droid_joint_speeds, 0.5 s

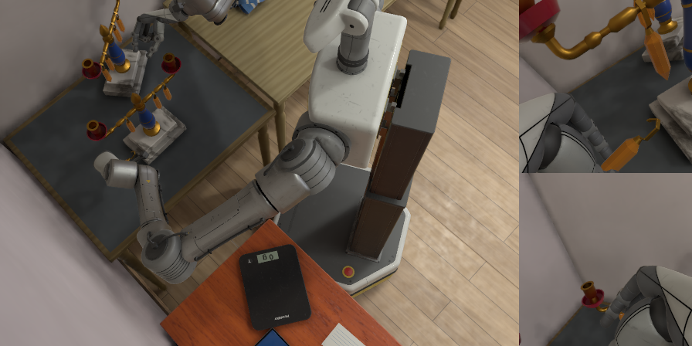R joints 59 60 -78 114 11 -32 140, 678 -73 332, 15 79 -59, 98 -19 0, 16, tips 15 28 134, 16 74 136, 7 47 80, -11 44 71. L joints 52 55 -80 94 35 -33 56, 698 235 106, 2 -5 -100, -93 36 -4, 6, tips 16 -34 134, 17 -64 136, 7 -48 69, -11 -46 61. Torso joints 815. Base. Camera -29 705 1702, 17 -34 -92, -95 -31 -7

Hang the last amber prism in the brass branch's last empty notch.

[0.00, 0.00, 0.00, 0.00, 0.00, 0.00, 0.00, 0.85, 0.000, 0.000, 0.000, 0.000, 0.000, 0.000, 0.000, 0.000, 0.000, 0.000, 0.000, 0.000, 0.11, 0.03, -0.05, -0.07, 0.79, 0.48, -0.17, 1.00, 0.000, -0.002, 0.000, 0.000, 0.000, 0.000, -0.002, 0.000, 0.001, 0.000, 0.002, 0.001, 0.002, 0.000, 0.000, 0.000]
